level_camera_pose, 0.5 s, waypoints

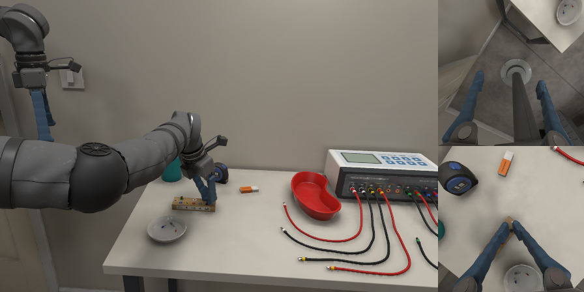R -18 484 755, 25 94 23, 68 0 -73, 8. L -442 272 729, 0 100 0, 43 0 -90, 124. Camera 1347, 1 39 92, 100 -2 0
R495621439525594523568500427008 L389568432500600500543500410124

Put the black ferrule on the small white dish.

R495623439525594523568500427009
